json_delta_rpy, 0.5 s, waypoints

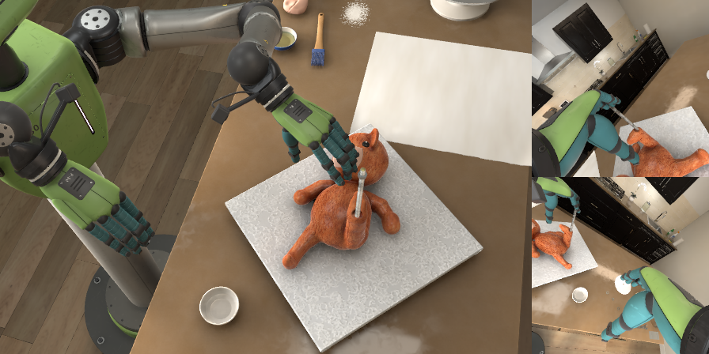R 445 -130 421, 0 0 -100, 100 8 0, 96, tips 15 -12 123, 21 106 124, 4 106 125, -13 107 122, -28 104 102. L 637 165 328, 34 -5 -94, -93 15 -34, 96, tips 15 12 123, 21 -103 125, 4 -106 125, -12 -107 122, -28 -104 102. Camera 917 -314 1183, -35 41 -84, 83 55 -8

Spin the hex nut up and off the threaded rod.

{"right": {"position": {"x": -0.7, "y": 2.5, "z": 0.4}, "rotation": {"roll": -0.1, "pitch": 0.0, "yaw": 0.1}}, "left": {"position": {"x": 10.2, "y": 8.6, "z": 0.5}, "rotation": {"roll": -0.1, "pitch": 0.1, "yaw": -0.1}, "thumb": {"thumb_x": -0.1, "thumb_y": -0.3, "thumb_z": 0.1}, "index": {"index_x": -0.2, "index_y": -2.5, "index_z": -0.8}, "middle": {"middle_x": -0.6, "middle_y": -0.1, "middle_z": -0.2}, "ring": {"ring_x": -0.2, "ring_y": 0.1, "ring_z": 0.0}, "little": {"little_x": -0.1, "little_y": 0.1, "little_z": 0.0}}}
